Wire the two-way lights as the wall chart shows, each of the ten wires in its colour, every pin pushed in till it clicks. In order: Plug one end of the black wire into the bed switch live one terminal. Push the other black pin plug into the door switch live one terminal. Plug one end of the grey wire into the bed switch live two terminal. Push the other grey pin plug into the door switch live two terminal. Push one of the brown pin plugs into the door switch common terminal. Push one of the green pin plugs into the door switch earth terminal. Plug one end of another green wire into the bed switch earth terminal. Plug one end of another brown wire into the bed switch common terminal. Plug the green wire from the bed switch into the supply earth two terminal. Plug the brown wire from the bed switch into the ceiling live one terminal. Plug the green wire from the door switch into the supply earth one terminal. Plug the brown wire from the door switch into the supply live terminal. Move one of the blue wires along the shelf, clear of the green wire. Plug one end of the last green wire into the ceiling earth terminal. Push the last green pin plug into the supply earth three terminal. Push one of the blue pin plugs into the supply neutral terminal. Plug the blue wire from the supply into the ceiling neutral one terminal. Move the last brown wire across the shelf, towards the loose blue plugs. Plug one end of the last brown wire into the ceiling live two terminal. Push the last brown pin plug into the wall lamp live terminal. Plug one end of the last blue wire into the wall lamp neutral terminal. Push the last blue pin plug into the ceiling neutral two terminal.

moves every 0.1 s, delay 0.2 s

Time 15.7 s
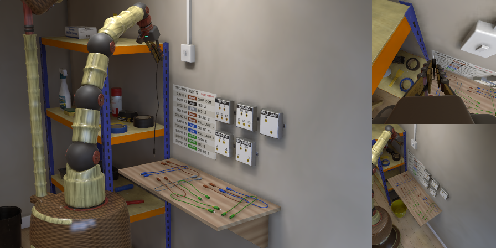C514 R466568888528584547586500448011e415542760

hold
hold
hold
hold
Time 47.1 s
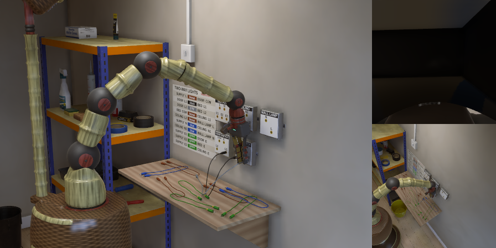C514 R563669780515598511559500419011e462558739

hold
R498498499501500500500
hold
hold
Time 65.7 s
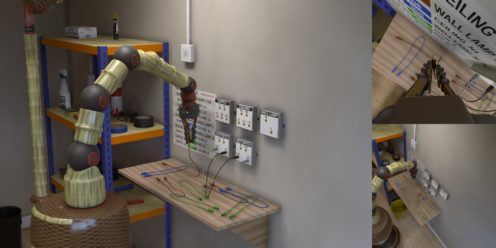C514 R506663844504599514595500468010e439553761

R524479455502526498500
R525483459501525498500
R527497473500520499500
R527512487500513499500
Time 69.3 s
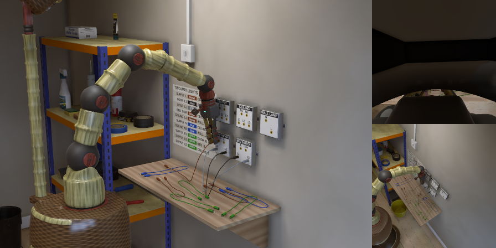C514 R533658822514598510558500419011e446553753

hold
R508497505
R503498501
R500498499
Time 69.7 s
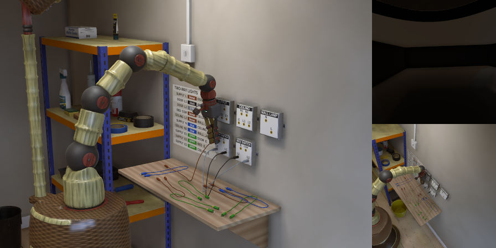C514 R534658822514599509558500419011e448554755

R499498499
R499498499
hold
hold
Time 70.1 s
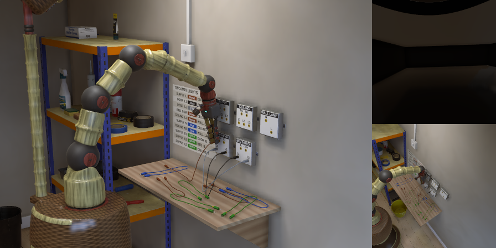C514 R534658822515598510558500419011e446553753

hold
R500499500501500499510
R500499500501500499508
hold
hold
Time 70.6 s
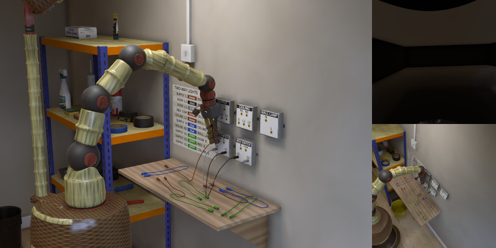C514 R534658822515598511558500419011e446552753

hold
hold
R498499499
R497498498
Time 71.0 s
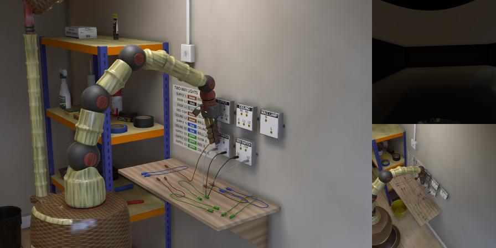C514 R534658822516598511558500419018e446552753

R496498497
R496497497
R495497497
hold
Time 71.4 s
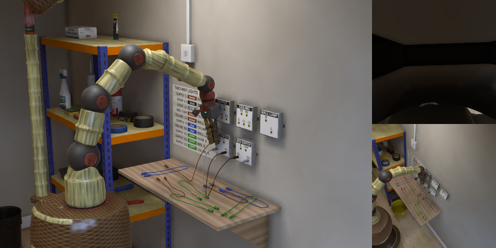C514 R534658822516598511558500419019e445552752

hold
R499499499
R499499499500500500482
hold
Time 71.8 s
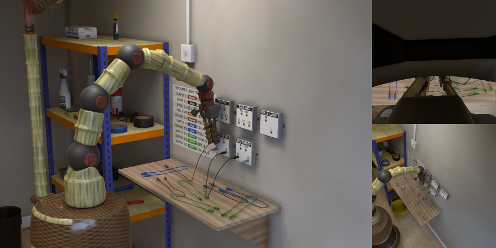C514 R533658821516598512558500419019e444551752

R499498499
hold
hold
hold
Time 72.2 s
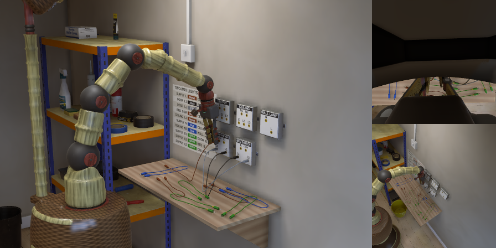C514 R533658821516598512558500419018e444551752

hold
hold
hold
hold
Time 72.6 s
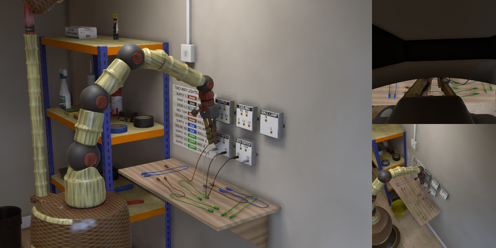C514 R533658821516598511558500419011e444551752

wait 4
R498498499
hold
hold
R498496499
R498495499
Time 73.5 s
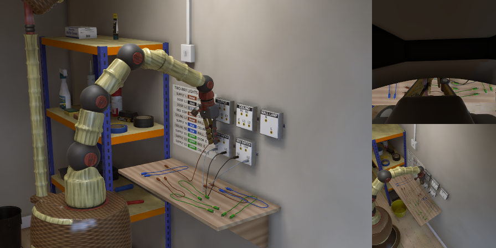C514 R533658821516598511558500419011e444551752

R498494499
hold
R498494499
hold
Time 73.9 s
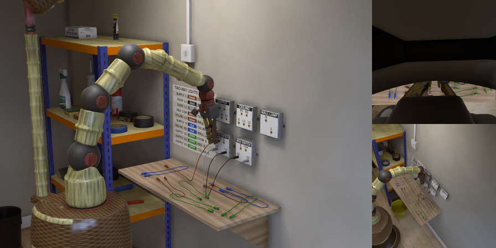C514 R533658821515598511558500419011e444551752

R499495499
R499496499
R500497500
R501497501
R503497502
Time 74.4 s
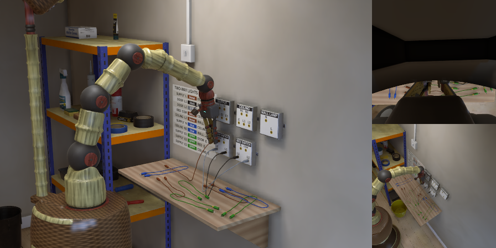C514 R533658821515598511558500419011e444551752

R504497503
R506497504
R507497505
R509498506
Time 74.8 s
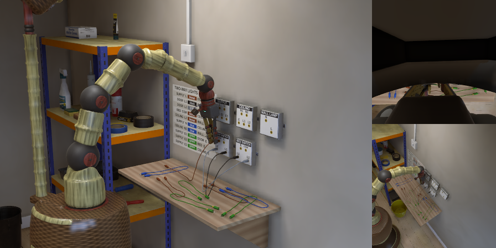C514 R533657821515598511558500419011e445552752

R510498507
hold
hold
R503497502
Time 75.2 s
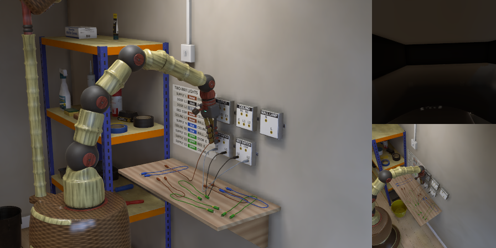C514 R533658822514599510558500419011e447553754

R499498499
R498498498
hold
hold
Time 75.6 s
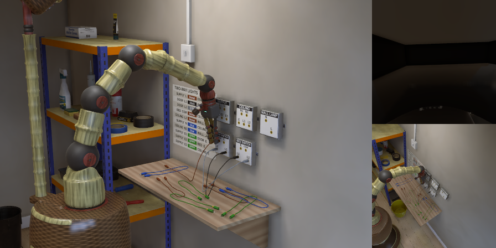C514 R533658822515598511558500419011e446553753

R499497499500500499511
hold
hold
hold
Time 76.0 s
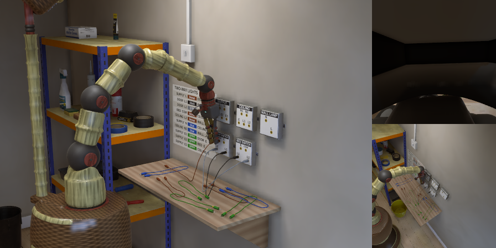C514 R533658822515598511558500419011e445552752

hold
hold
R496496497
R491491494
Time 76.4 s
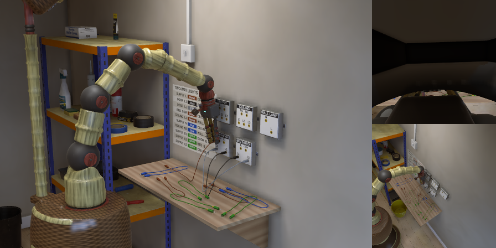C514 R533657822516598511558500419022e445552752

R484484489500506501500
R475478482500514502500
R472482475499523502508
R473494466499529503500
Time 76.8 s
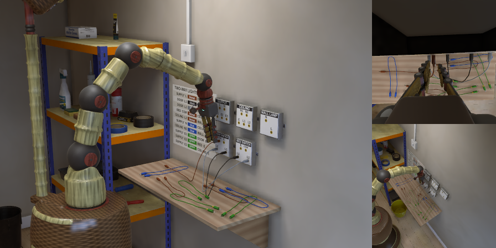C514 R530655819516598511556500417022e441549750

R477509460499532504500
R481519456499533504500
R483525453499534504500
R483526453500534504500
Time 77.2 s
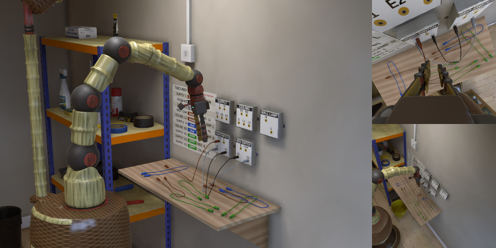C514 R519652806515599504520501402022e432544742

R483525453501533503500
R482524453501533503500
R483526454501533503500
R484529457501534503500
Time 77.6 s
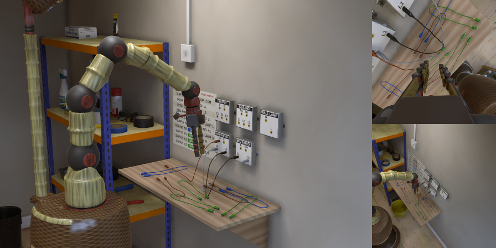C514 R512663786510599498470501405030e429543736

R488534466502534503500e511503498
R492542479502534502500e521508505
R502545494502529502500e530515513
R513542508501521501500e536521518
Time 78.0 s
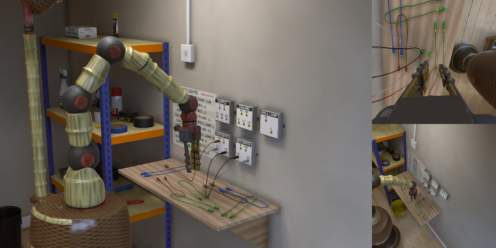C514 R506676769504600497428501431030e429543732

R519529514501512500500e533519518
R516517513e523514514
R510506507e513508508
R503500502e506504505
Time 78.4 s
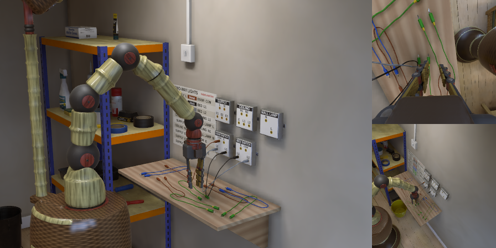C514 R510694770500600497409499458030e443550738

Re502502503
hold
hold
hold
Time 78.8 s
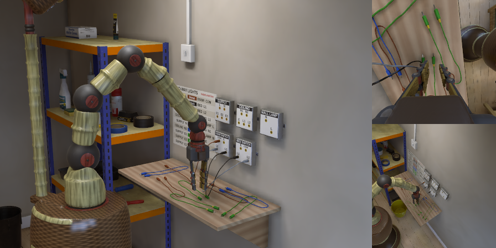C514 R513696772501600498409500458030e446552740

R499506501500500500488
R499513501
R499522501500499500500
R499525501
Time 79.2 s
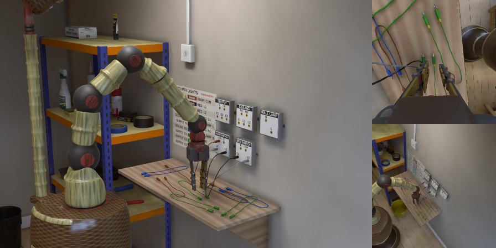C514 R513697772501600498409500458030e446553740

R498520500
R498511500
R499504499
hold
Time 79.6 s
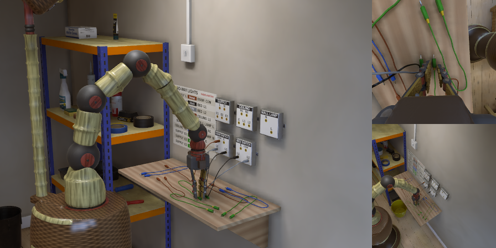C514 R513707773501600497409499458018e452557743

R498503499500500500491
R498502499499500500491
R498502499499500500491
hold
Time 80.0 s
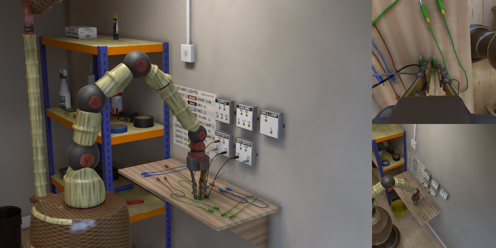C514 R514707773501600498409500457017e452558743

hold
R497502499500500500488
hold
hold
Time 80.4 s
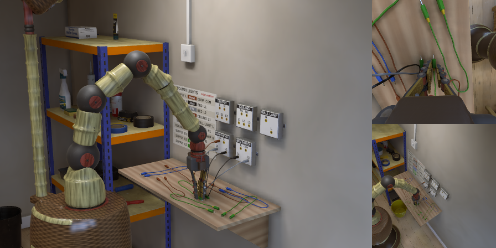C514 R514707773502600498409501458011e452558743

hold
hold
hold
hold
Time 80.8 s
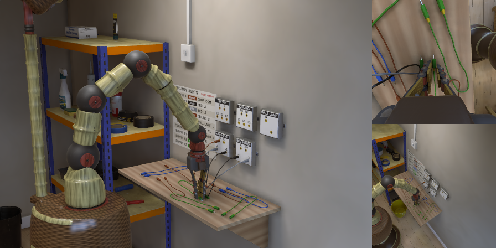C514 R514707773502600498409501458011e452558743

hold
hold
R495495497
R492486497500499501500
R488471503500495500500
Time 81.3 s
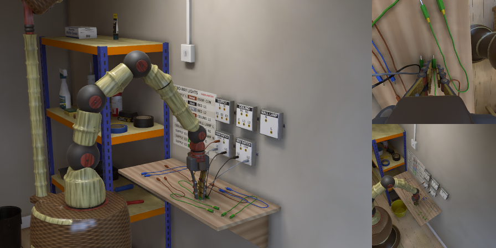C514 R514707773502600498409501458011e452558743

R484461512499491500500
R480455524499486500500
R479453534499482500500
R479452539499479500500
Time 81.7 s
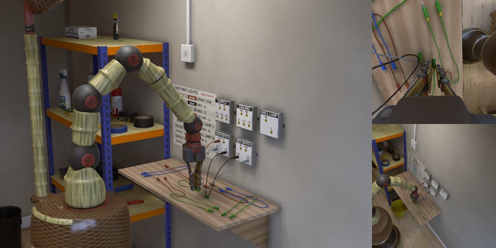C514 R508695776502600497414501449011e444552741

R479452539499478500500
R480451539499478500500
R482451539499479499500
R484450539499479499500
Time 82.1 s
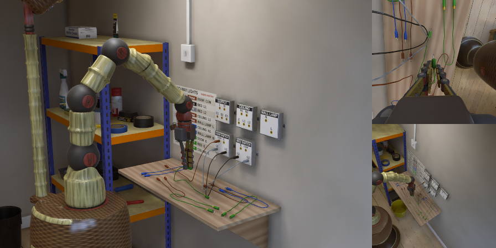C514 R500676792504600497433500426011e431545741

R485450539499478498500
R487450540499478498500
R489450539499478497500
R490450539499478497500
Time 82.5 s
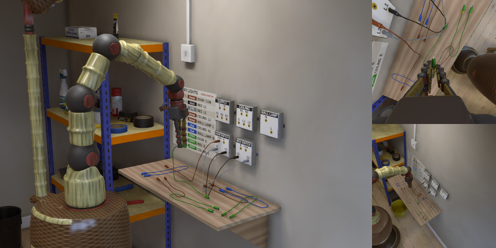C514 R493655808509600497460500408011e423541741

R490449539499478496500
R490449538500479496500
R490450538500479496500
R491450538500478496500
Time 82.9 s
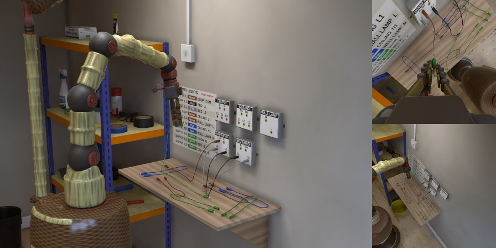C514 R489634826515599498491500400011e419540743

R491450538501478496500
R491450537502479497500
R492450535502479496500
R495449531502481496500
